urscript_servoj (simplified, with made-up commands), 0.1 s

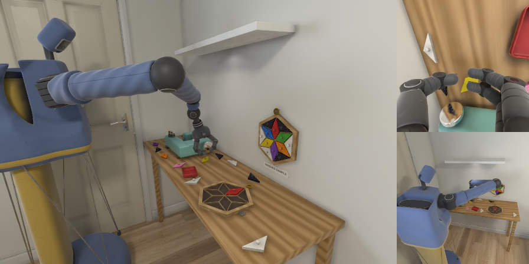R joints 101 54 -114 111 -67 -16 -16, 776 -363 899, 29 -6 -95, -90 31 -30, 16, tips 0 -20 159, 15 18 160, -15 19 160. Torso joints 710. Base. Camera 162 -1351 1355, 47 84 -27, 87 -50 -4
servoj([1.7575, 0.9373, -1.9833, 1.9356, -1.1710, -0.2770, -0.2848])
rq_move(228)
set_thumb([0.000, -0.020, 0.159])
set_index([0.015, 0.018, 0.160])
set_middle([-0.015, 0.019, 0.160])
set_torso([0.710])
set_base([0.000, 0.000, 0.0000])

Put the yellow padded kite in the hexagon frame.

servoj([1.7314, 0.8272, -1.9626, 1.7967, -1.2286, -0.0728, -0.1831])
rq_move(227)
set_index([0.015, 0.019, 0.160])
set_middle([-0.015, 0.018, 0.160])
set_base([0.000, 0.000, 0.0001])
